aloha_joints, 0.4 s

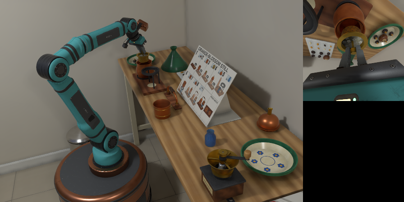R joints -45 -25 115 0 62 0, 375 311 196, 33 33 -88, -70 72 1, 17. Camera 236 -1487 872, 8 86 -50, 99 -14 -9
[-0.779, -0.437, 2.005, 0.003, 1.088, 0.005, 0.15]

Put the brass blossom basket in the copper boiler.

[-0.776, -0.438, 2.053, -0.001, 1.047, 0.002, 0.06]
